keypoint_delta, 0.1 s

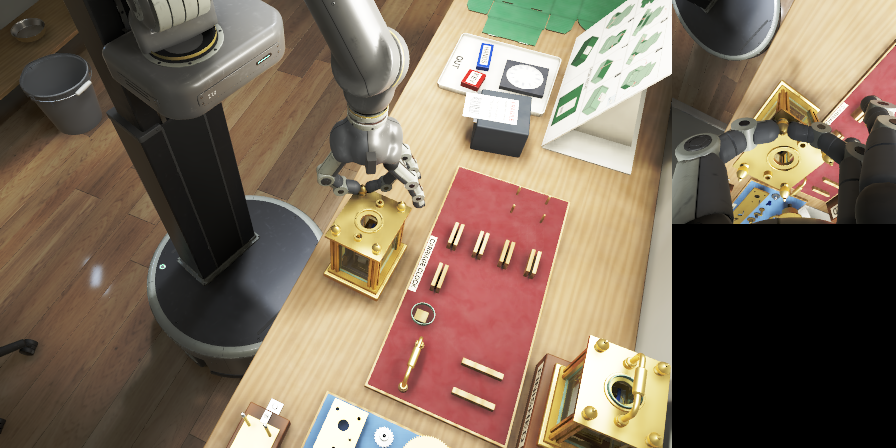R 41 734 567, 0 100 0, 100 0 9, 8, tips 0 -18 157, 30 98 175, 0 13 160, -30 94 176. Base. Camera 885, -1 83 56, 100 1 0

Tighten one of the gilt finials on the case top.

R500501500508501501492501499t500499500i500501500m500500501r500500500 B500500500
